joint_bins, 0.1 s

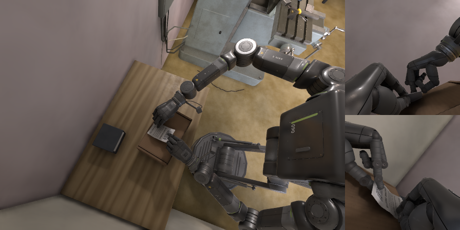R joints 74 24 -98 74 3 8 72, 578 61 132, 29 53 -80, 38 70 60, 0, tips 21 44 81, 17 49 125, 6 44 74, -10 41 66, -22 38 59. L joints 5 22 -23 108 -13 -6 44, 513 94 153, 75 -45 -49, -51 9 -86, 0, tips 15 -39 124, 17 -49 125, 6 -45 62, -10 -43 56, -22 -41 51. Torso joints 336. Base. Camera 520 256 869, 1 -34 -94, -95 -30 10

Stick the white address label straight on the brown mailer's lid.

127 129 129 133 128 125 127 0 128 128 128 128 128 128 128 128 128 128 128 128 128 128 128 128 128 128 128 128 128 128 0 128 128 128 128 128 128 128 128 128 128 128 128 128 128 128 128 128 128 128
